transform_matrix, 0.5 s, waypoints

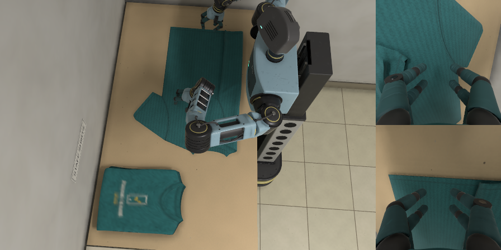R 293 -399 81, 24 0 -97, -97 0 -24, 43, tips 19 -30 131, 19 30 131, -19 30 131, -19 -29 131. L 396 47 80, 41 -10 -91, 88 -22 42, 43, tips 19 30 131, 19 -30 131, -19 -30 131, -19 30 131. Base. Camera 342 811 1651, 1 -38 -92, -100 -7 1
right matrix: 0.000 -0.970 0.243 0.293 -1.000 0.000 -0.001 -0.399 0.001 -0.243 -0.970 0.081; gripper: 0.043; thumb: 0.019 -0.030 0.131; index: 0.019 0.030 0.131; middle: -0.019 0.030 0.131; ring: -0.019 -0.029 0.131
left matrix: 0.240 0.880 0.410 0.396 0.971 -0.217 -0.103 0.047 -0.002 0.423 -0.906 0.080; gripper: 0.043; thumb: 0.019 0.030 0.131; index: 0.019 -0.030 0.131; middle: -0.019 -0.030 0.131; ring: -0.019 0.030 0.131
base: 0.000 0.000 0.000

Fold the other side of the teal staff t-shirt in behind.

right matrix: -0.002 -0.978 0.211 0.318 -1.000 0.003 0.003 -0.399 -0.004 -0.211 -0.978 0.080; ring: -0.019 -0.030 0.132
left matrix: 0.205 0.908 0.367 0.425 0.979 -0.190 -0.076 0.054 0.001 0.374 -0.927 0.081; index: 0.019 -0.031 0.131
